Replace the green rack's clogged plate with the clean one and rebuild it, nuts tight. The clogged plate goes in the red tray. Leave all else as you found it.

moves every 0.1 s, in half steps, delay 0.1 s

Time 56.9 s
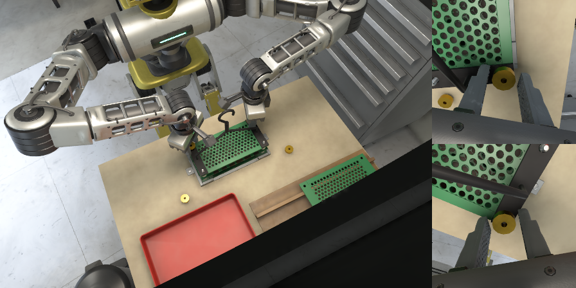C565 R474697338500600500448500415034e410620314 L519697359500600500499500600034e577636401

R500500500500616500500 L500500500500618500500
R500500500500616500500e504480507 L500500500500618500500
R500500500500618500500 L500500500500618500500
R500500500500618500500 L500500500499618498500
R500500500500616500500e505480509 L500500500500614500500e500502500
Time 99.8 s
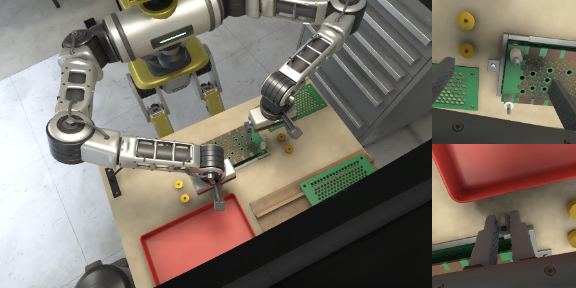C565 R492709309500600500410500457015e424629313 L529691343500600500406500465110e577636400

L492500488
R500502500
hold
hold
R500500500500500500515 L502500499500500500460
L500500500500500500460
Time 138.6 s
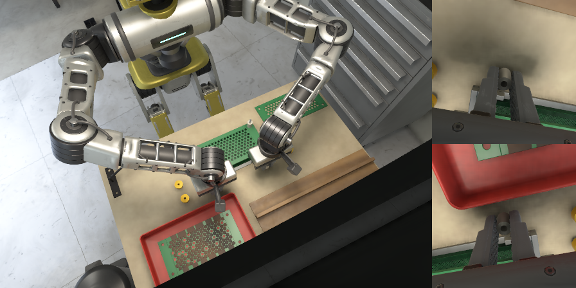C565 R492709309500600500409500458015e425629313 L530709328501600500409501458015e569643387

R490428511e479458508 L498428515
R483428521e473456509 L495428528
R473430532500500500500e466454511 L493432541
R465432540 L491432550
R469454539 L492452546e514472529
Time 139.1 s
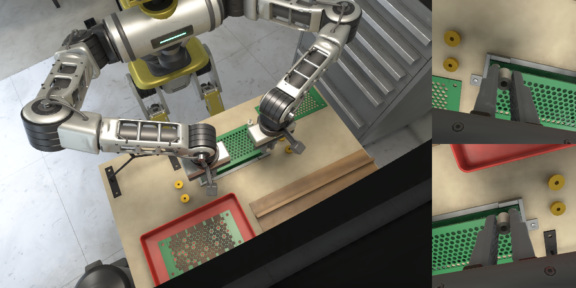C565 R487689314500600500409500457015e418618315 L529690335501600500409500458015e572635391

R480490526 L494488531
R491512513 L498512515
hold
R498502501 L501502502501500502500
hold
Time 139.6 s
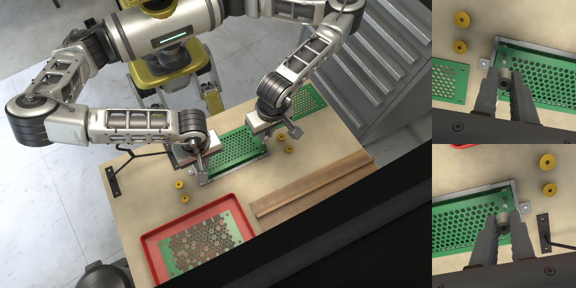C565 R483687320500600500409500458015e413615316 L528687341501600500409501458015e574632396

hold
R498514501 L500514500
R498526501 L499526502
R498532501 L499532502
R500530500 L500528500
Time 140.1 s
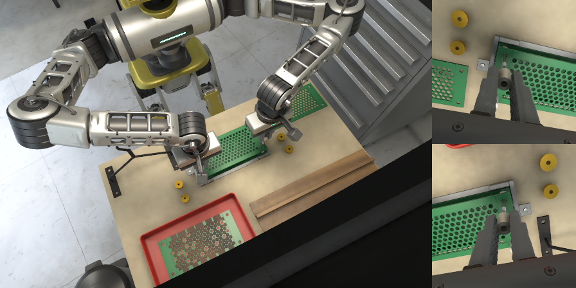C565 R483690320500600500409500458015e413616316 L527691341500600500409500458015e574634396

R500526500 L500526500
R500520500 L502522499
R500518500 L500518500
R500516500 L500516500
R500510500 L500510500
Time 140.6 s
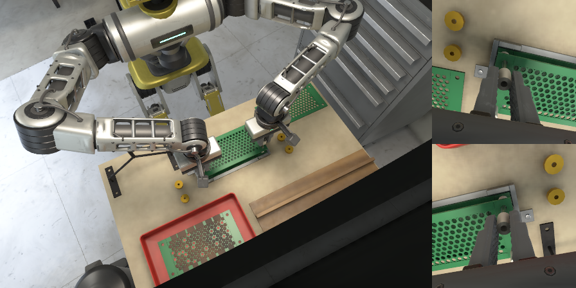C565 R483697320500600500409500458015e414619314 L527697341500600500409500457015e575637396

hold
hold
hold
R500516500 L498506499
R500530500 L498504499
R500530500 L499502498
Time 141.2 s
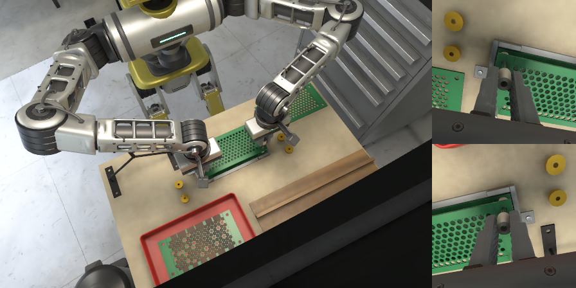C565 R483699320500600500409500458015e415620314 L527697341500600500410500457015e575637395

R500522500e506504500 L501502498
R500512500
R500504500 L502500501
L503498503
L501500504
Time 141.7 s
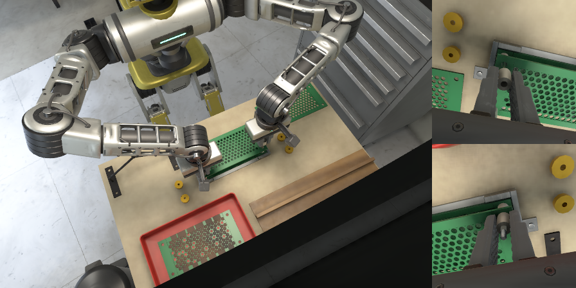C565 R483704320500600500409500457015e416622314 L528697341500600500409500457015e575638396

L499500502
L497500503
L498502501e497490497
L500504500e497492497
Le500498500
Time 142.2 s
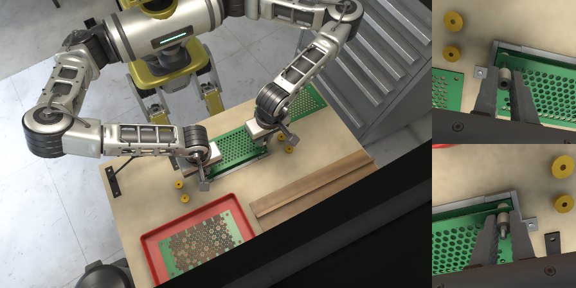C565 R483704320500600500409500457015e416622314 L527697341500600500410500457015e575637396

L500502500
hold
hold
R500500500500500500540
R500502500500500500540
R500500500500500500540
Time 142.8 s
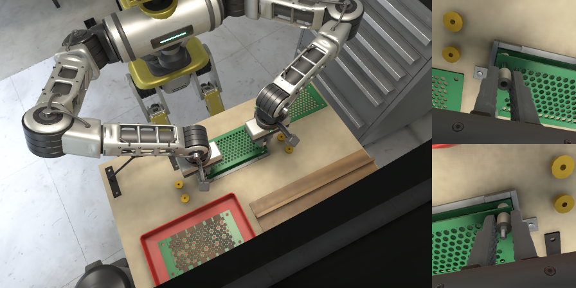C565 R483704320500600500409500458033e416622314 L528698341500600500409500457015e575637396

R500500500500500500540
R500500500500500500538
hold
hold
hold
R500492500500490500500 L500508500
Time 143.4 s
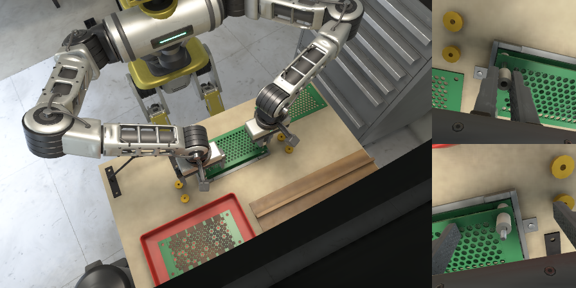C565 R483704320500600500409500458110e416622314 L528698341500600500409500458015e575637396

R498478499500470500500 L500522500
R489464499500442500500 L500530500
R478450502500416500500 L500528500
R464444504500400500500e452484505 L500518500
R449448503500394500500e439486506 L500508500
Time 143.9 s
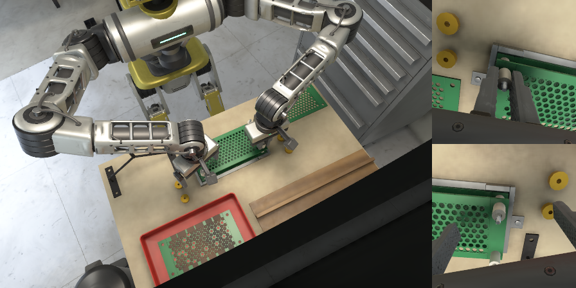C565 R480697320500600500434500425110e411621314 L528703341500600500409500458015e575639395

R443452503502394499500e434494508
R441452504502394499500e432498510
R449458503500408500500e443498511
R464470504500430500500
R478482502501458502500
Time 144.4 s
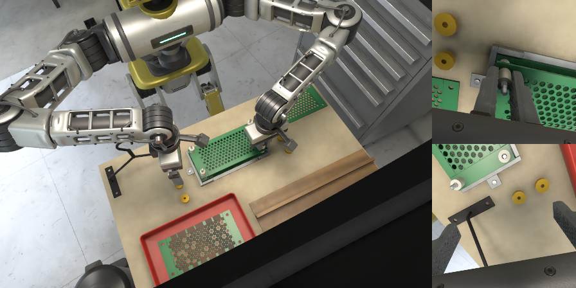C565 R466683321501600500524500403110e394619316 L528704341500600500409500458015e575640395

R489494499501484502500
R500500500500496500500
hold
R500500500
L500500500500500500540
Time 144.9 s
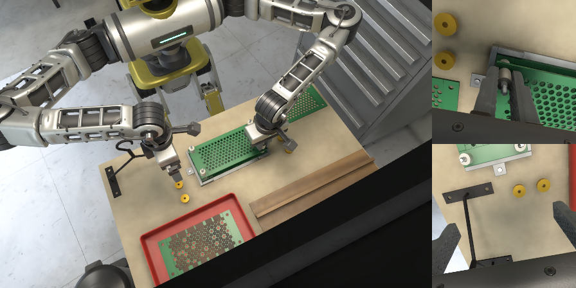C565 R463681321500600501543501410110e391619317 L528704341500600500409500457015e575640395

L500500500500500500540
L500500500500500500540
L500500500500500500540
L500500500500500500540
L500500500500500500518
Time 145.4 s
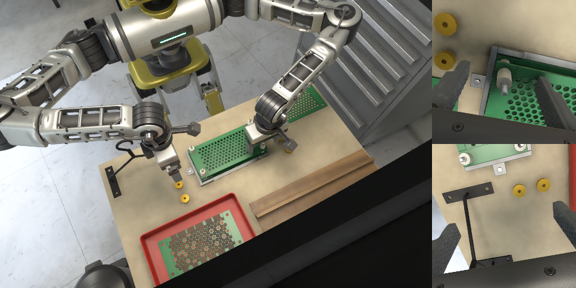C565 R463681321500600501543501410110e391619317 L528704341500600500409500457092e575640395

hold
hold
L500488500
L500466500
L500444500500502500500
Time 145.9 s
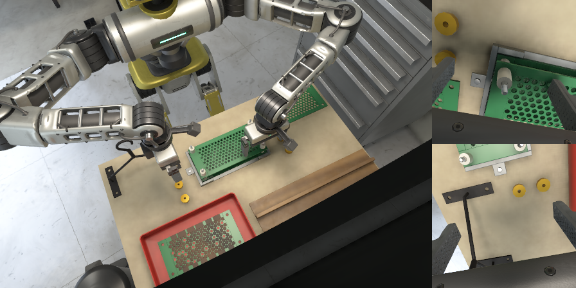C565 R463681321500600501543501410110e391619317 L528703341500600500409500457110e575639395

L501430504500504500500
L513436519500520500500
L530460544500548500500
L545490569500574500500
L557514582500592500500e537514598
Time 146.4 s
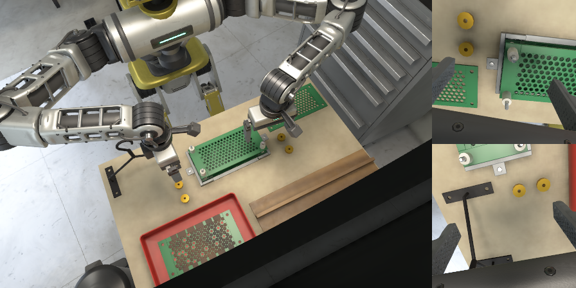C565 R463681321500600501543501410110e391619317 L531688346500600500403500475110e577634401

L561526589500600500500e532520611
L562526591500602500500e521522617
L559526590499600498500e512526621
L556526586501596498500e500520614
L548522572502580499500
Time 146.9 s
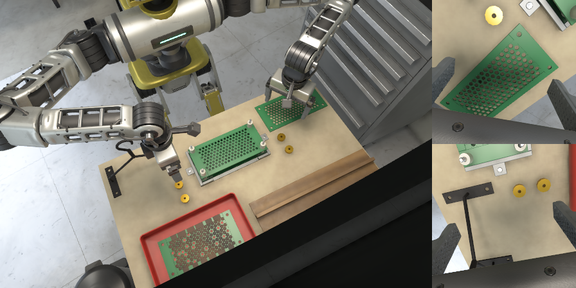C565 R463681321500600501543501410110e391620317 L547694370500600499421500561110e584640432

L534514549502558499500
L520508530502534499500
L508504512500514500500
hold
hold
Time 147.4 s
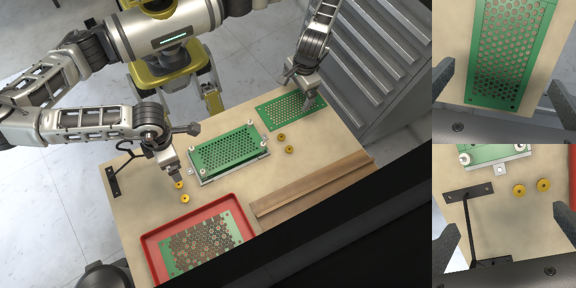C565 R463681321500600501543501410110e391620317 L555697382499600500457500591110e582643449

L499520498
L500544500502500499500
L502562499
L502568499
L500556500
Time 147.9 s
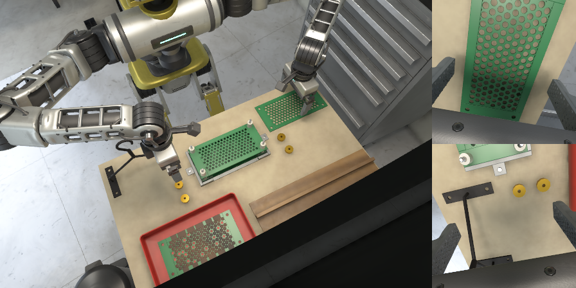C565 R463681321500600501543501410110e391620317 L555706382500600500458499591110e583644448

L498538501
L500518500
hold
hold
L500500500500500500460
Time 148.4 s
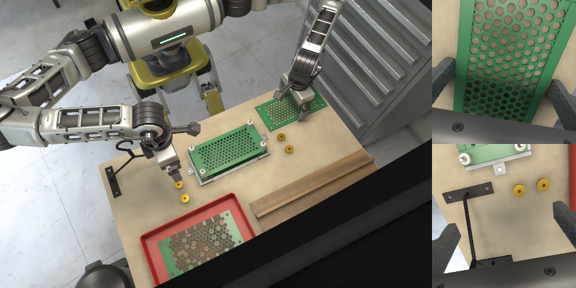C565 R463681321500600501543500410110e391620317 L555715382500600500458500591110e583646447

L500500500500500500460
L500500500500500500490
L500500500500500500490
L500486500500500500490
L500462500
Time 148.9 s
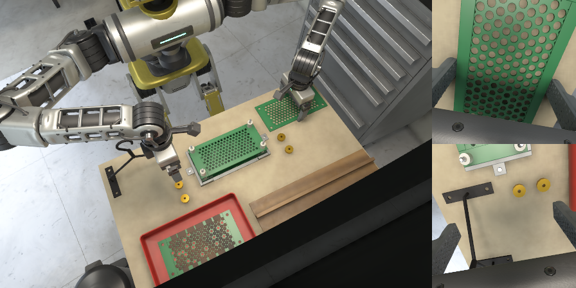C565 R463681321500600501543501410110e391620317 L555714382500600500458500591105e583646447

L499438498
L499422498
L495416497
L487416491
L466430474
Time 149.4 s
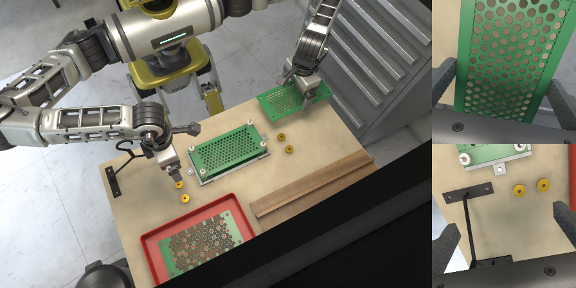C565 R463681321500600501543501410110e391620317 L554695382500600500458500591105e583643448

L439458452e510470414
L420478435e504464385
L410486427
L404490427
L403490425
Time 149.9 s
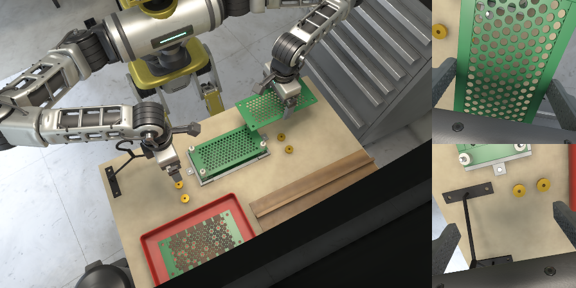C565 R463681321500600501543501409110e391619317 L535686366500600500458500591105e584635423

L403490425
L403488425e442480383
L405490426e435480395
L413496430498502501500e432490409
L434510445e445500434
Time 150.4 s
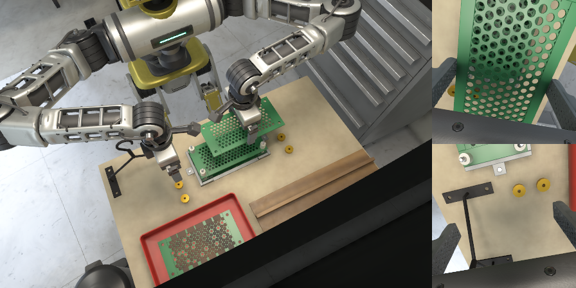C565 R463681321500600501543501410110e391619317 L509683346500600501458500591105e570630389

L460526467e467512461
L483528484e488510485
L497516495e497508495
Le500502500
hold
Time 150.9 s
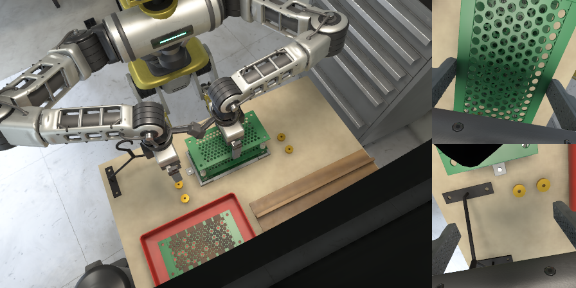C565 R463681321500600501543501410110e391619317 L501688339500600500458500591105e561632379

hold
L500512500
L501526502500498500500
L501530502
L500526500
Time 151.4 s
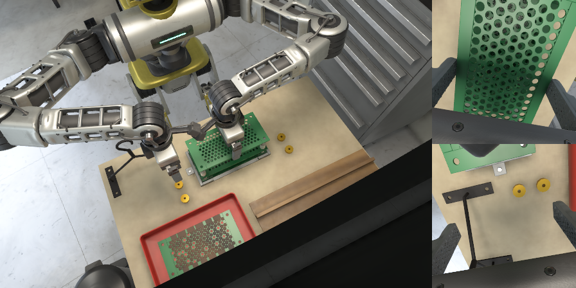C565 R463681321500600501543501410110e391619317 L501692340500600500458500591105e561633379

L500520500
L500514500
L500508500
hold
hold
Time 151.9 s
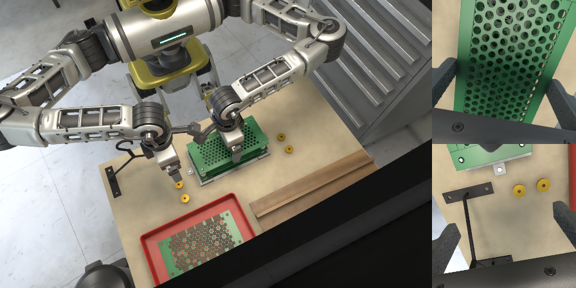C565 R463681321500600501543501410110e391619317 L501696340500600500458500591105e561636379

hold
R500478500500500500460 L500504500
R500456500500500500460 L500510500
R498438501500500500460 L498514501
R492430502500500500460 L500514500
R471436508e474474519 L500508500
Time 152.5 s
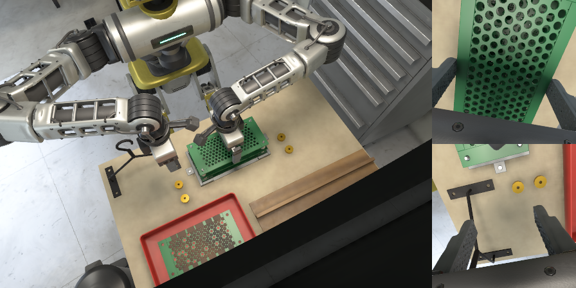C565 R463672321500600501543500409068e390617318 L501698340500600500457500590105e561637378

R446448515
R422460519 L498500501
R409470523
R409482523
R419494522
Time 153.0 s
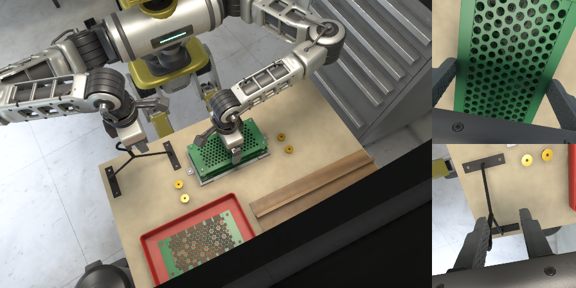C565 R446659325501600500542500409037e375615325 L501700340500600500458500591105e561638378

R446514515499500502500
R473528507
R490522503
R498508501
hold
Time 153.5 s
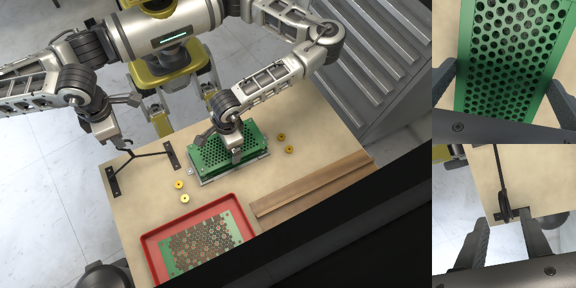C565 R434662328500600500542500409037e363622331 L501700340500600500458500591105e561638378

hold
L500500500500502500510
hold
hold
hold
R500502500 L502496499
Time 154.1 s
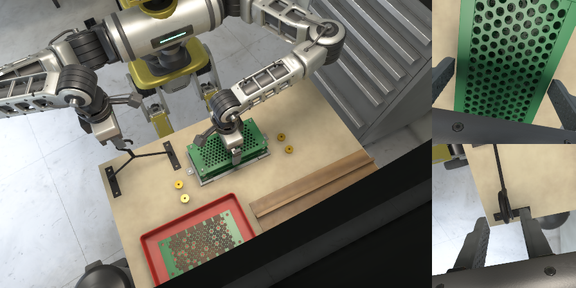C565 R434662328500600500542500409037e363622330 L501700340500600500458500591110e561638378

R500512500 L504476501
R500524500 L512454505
R500538500e494510502 L538448517
R500550500e494512502 L566454530
R502554501 L588464543
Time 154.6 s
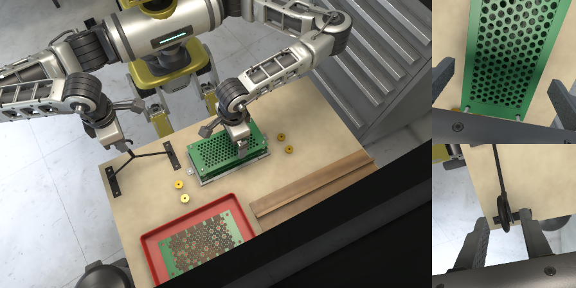C565 R434669328500600500542500409037e363624330 L507690342500600500458500591110e564634382

R502554501 L600470548e561488595
R500550500 L606472548502498499500
R500544500 L602474547
R500532500 L583480540
R500520500 L559486528
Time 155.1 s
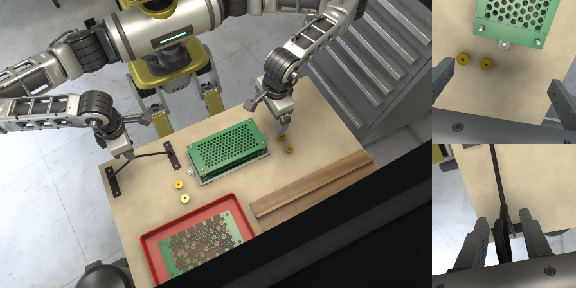C565 R434682329500600500543500410037e362628329 L534682355500600500457500590110e579632408

R500510500 L530492513
L509498504
hold
L500500500
R498500501502500499464
hold
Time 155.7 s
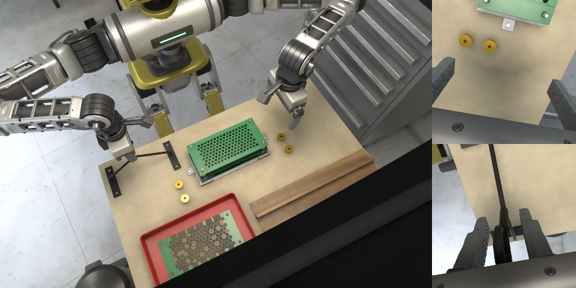C565 R434684329500600500542500409037e362629329 L539681358500600500458500591110e582633415

R500500500500500500500
hold
R500496500
R500474500
R500448500
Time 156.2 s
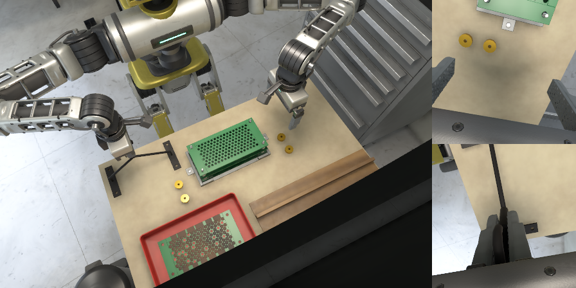C565 R434683329500600500543500410010e362629329 L539681358500600500457500591110e582633415

R502428499
R504418499e507466504
R511414501e517458502
R526420503e531454494
R558444509e559448480
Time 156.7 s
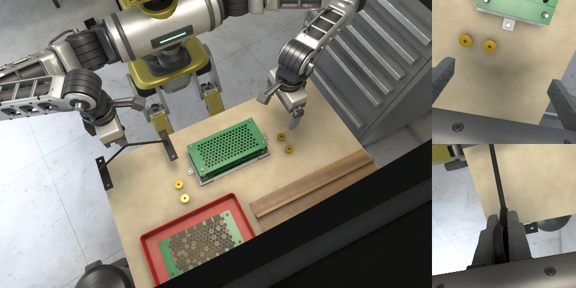C565 R436663329500600500542500409010e364622330 L539681358500600500458500591110e582633415

R589468513e585444471
R610482516e605448468
R619488518e615452473
R619490520e620460484
R621490519e620468492
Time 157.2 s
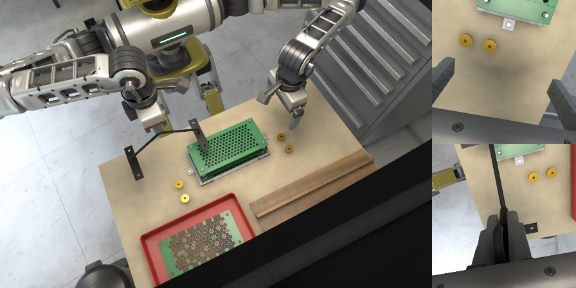C565 R462655333499600500543501410010e388608323 L539681357500600500457500591110e582633415

R621490519e621476503
R621490517e619482509
R612494517e610492516
R601502514e598500519
R569518508e565508511
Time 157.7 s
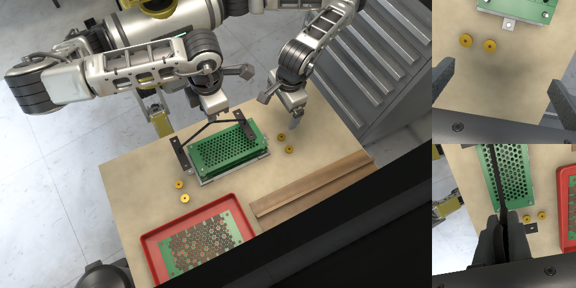C565 R494653338499600500543501410010e421601324 L539681358500600500458500591110e582633415

R534530503
R512522499
hold
hold
hold
hold
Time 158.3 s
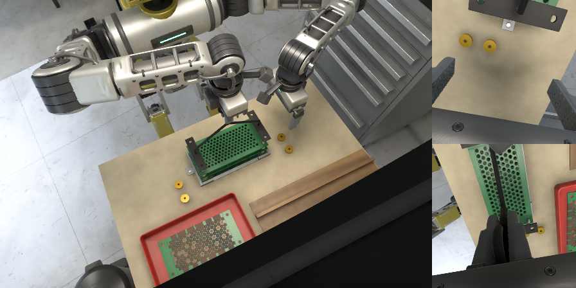C565 R502658339500600500543500410010e430603326 L539681358500600500458500591110e582633415

hold
R498514501
R496528501
R496530501
R499526502
R501520502
